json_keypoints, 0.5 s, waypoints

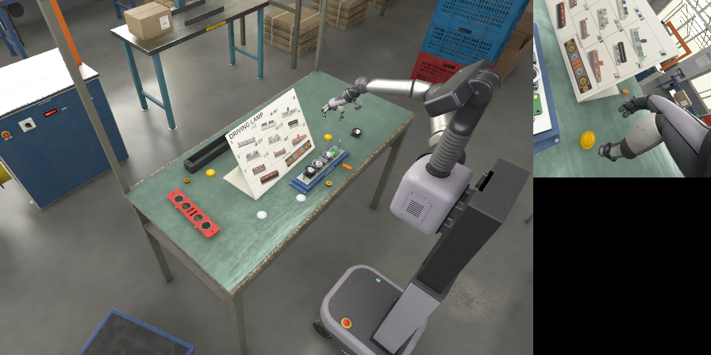R 578 -290 940, -1 0 -100, 89 46 -1, 59, tips 12 4 105, 20 75 105, 6 75 105, -8 33 55. Base. Camera -49 863 1915, 45 -51 -74, -74 -67 1
{"arm": {"points": [579.1, -290.3, 1059.5, 543.6, -308.7, 939.7, 613.3, -272.2, 939.3], "thumb": [12.3, 3.8, 104.6], "index": [20.2, 75.2, 104.9], "middle": [5.7, 75.0, 105.2], "ring": [-8.3, 33.5, 54.9]}, "base": [0.0, 0.0, 0.000]}

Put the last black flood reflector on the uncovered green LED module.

{"arm": {"points": [579.5, -289.3, 1059.6, 543.7, -307.9, 939.9, 613.8, -271.2, 939.3], "thumb": [12.4, 3.5, 104.5], "index": [20.2, 75.4, 104.9], "middle": [5.7, 75.2, 105.2], "ring": [-8.3, 33.5, 55.0]}, "base": [36.7, 41.8, -0.198]}
